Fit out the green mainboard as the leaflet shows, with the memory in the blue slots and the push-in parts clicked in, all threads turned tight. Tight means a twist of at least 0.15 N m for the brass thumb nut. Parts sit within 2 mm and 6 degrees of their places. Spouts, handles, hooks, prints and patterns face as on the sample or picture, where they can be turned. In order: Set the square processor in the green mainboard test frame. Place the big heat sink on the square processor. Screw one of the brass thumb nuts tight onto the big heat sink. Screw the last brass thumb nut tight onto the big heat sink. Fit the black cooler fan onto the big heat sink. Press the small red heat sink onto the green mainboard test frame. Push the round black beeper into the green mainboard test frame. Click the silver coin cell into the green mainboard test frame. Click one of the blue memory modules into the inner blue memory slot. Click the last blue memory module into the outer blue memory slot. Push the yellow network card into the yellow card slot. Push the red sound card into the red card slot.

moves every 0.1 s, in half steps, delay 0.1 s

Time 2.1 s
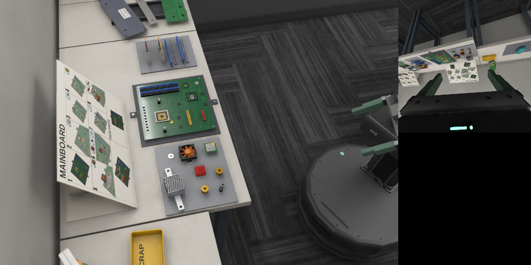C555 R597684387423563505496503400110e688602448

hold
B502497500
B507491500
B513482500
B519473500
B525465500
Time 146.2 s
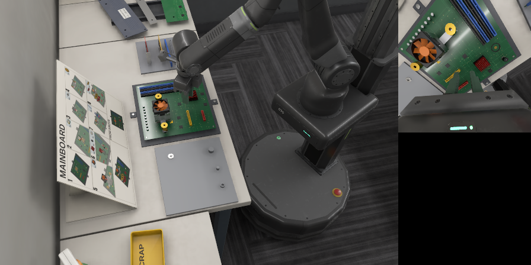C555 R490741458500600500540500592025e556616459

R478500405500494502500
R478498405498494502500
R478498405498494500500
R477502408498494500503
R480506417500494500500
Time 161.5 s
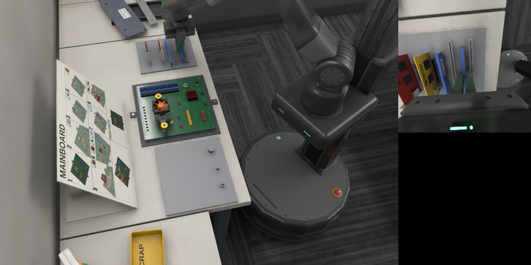C555 R481751533500600500597500523005e540630496

R498436486500488500500
R493426473500478500500
R490438465500470500500
R489456460500466500500
R487472456500466500500
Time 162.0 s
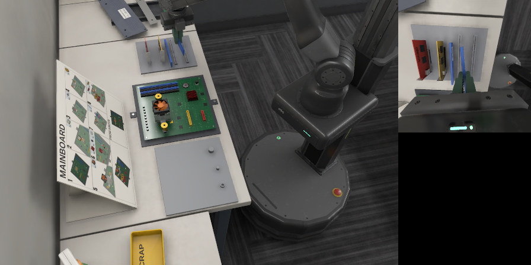C555 R479735526500600500591500541005e547623490

R489480456500464500500
R489486458500464502500
R489490458500464502500
R489496456500464500500
R489498456500464500500
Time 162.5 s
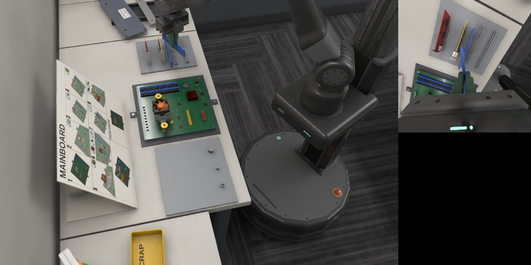C555 R476731515500600500572500570005e547622484

R487498458500466500500
R487498458500466500500
R489498456500464500500
R489498456500464500500
R489498458498464500500
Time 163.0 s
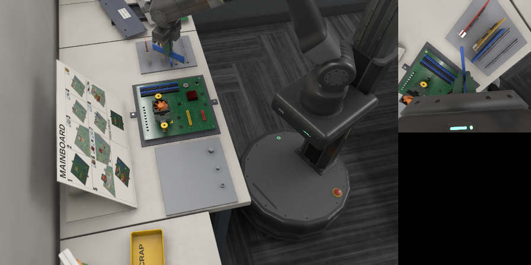C555 R472731503500600500544500590005e546622478

R489500458498464500500
R491504459500464502500
R489506456500464502500
R489508458500466500500
R489512458500466500500
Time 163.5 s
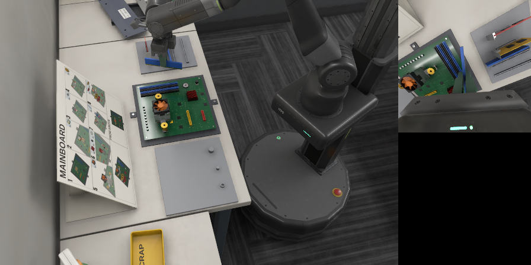C555 R468732492500600500513500599005e544623474

R491518463500468500500
R492524467500472500500
R493528473500476502500
R497532477500482502500
R500532486500488500500
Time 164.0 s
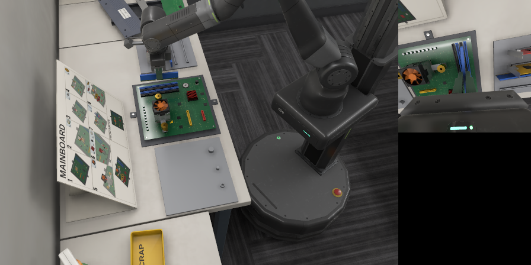C555 R465738482500600500485500599005e540627469

R499528492500494500500
R500520496
R502512498
hold
R504500500
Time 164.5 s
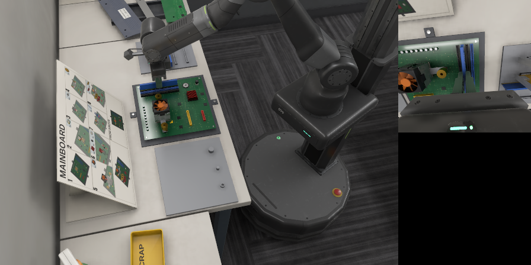C555 R465746480500600500479500598005e537630468

hold
hold
hold
R502504498
R502510498
R502510500500498500500
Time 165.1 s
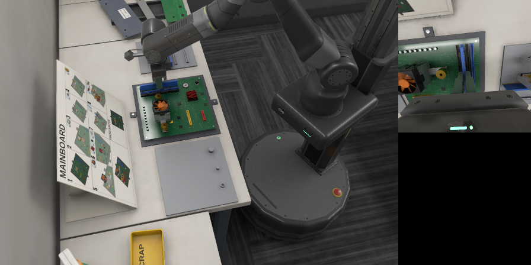C555 R465747480500600500479500598005e536630468

R502506500
R502504500
R504502499
R502504498
R502504500
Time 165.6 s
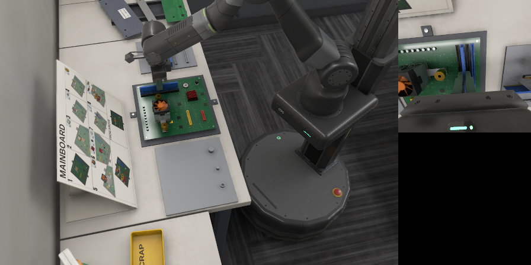C555 R465749480500600500478500598005e535631468

R502502500
hold
hold
R502512500
R502522500
R502532500
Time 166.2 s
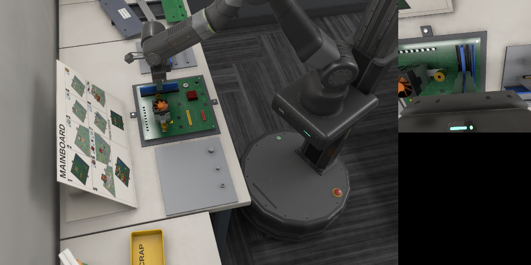C555 R465749480500600500478500598005e535631468

R502540498
R502542498
hold
hold
hold
R504524499
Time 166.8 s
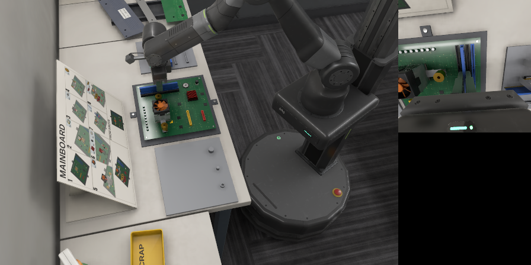C555 R465750480499600500478500598005e534632468

R502510498
R504504499
R502500500
R502496500
hold
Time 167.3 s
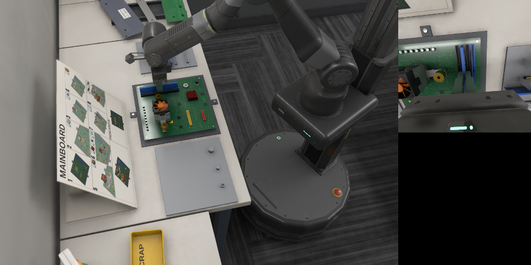C555 R465750480499600500478500598005e535631468

hold
R502494498500500498510
R502494498500500498508
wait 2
R504498500
hold
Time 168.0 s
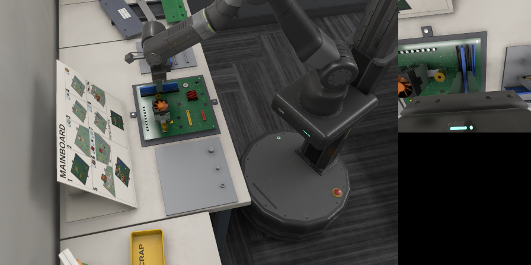C555 R465749480500600500478500598013e535631468

hold
hold
R502476498
R502454502500502500500
R504440515500514500500
R507440527500526500500
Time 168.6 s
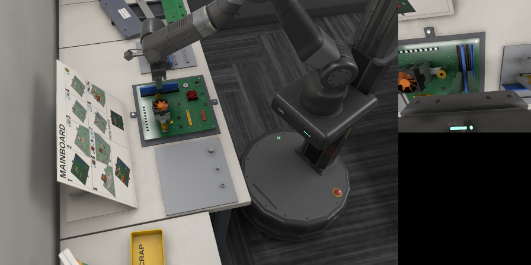C555 R465744480500600500479500598013e537629468

R508452535500532500500
R507470539500536500500
R505482539500538500500
R507486539500538500500
R508490537500538500500
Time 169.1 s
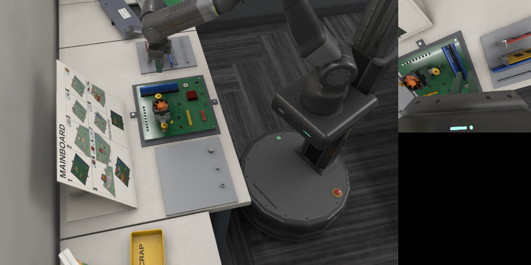C555 R466733491500600500513500599013e542625474

R507492539502538500500
R507494539502536500500
R507496539500536500500
R507498539500538500500
R507498539500538500500
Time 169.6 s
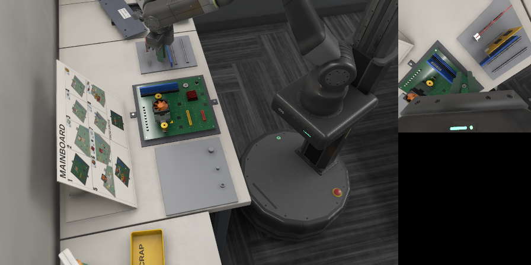C555 R467732501500600500545500590013e543625478

R507498539500538502500
R507500539500538502500
R507500539500536500500
R507500539500536500500
R507502539500538500500
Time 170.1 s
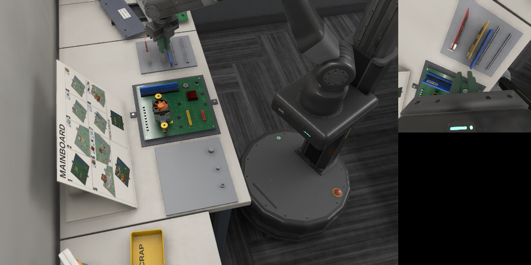C555 R468732512500600499574500567013e543625483

R507502539502538500500
R508502535502534500500
R506504531500530500500
R505506527500526500500
R505506523500522500500
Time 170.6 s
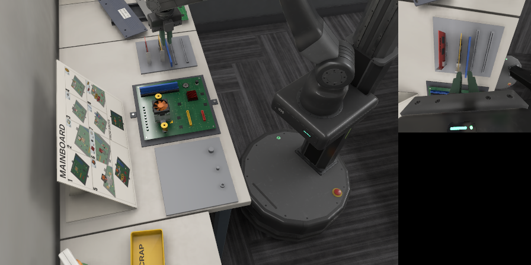C555 R470733522500600500592500539013e542627488

R506506519500516500500
R504506513500512500500
R503508506500508500500
R501508504500506500500
hold
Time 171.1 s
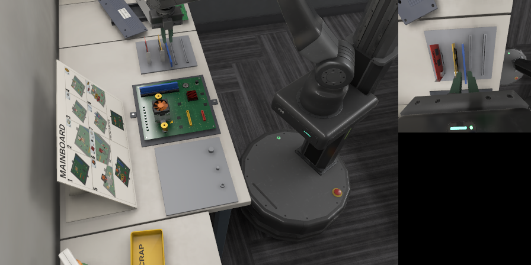C555 R470736527500600500597500525013e541628491

R502500500
hold
hold
R502518500
R502540500500498500500
R502552502
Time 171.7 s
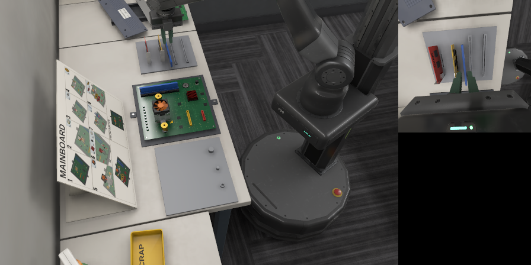C555 R470738527500600500597500523013e540629491

R502552502
R502544500
R502534498
R502518498
hold
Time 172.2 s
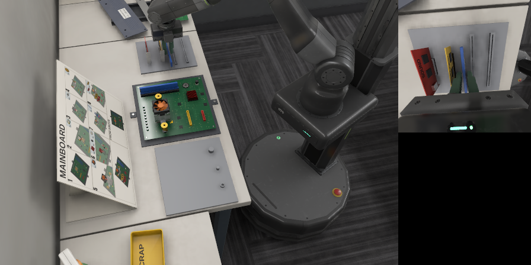C555 R470751528500600500597500524013e534635493

hold
R502498500500500502487
hold
hold
hold
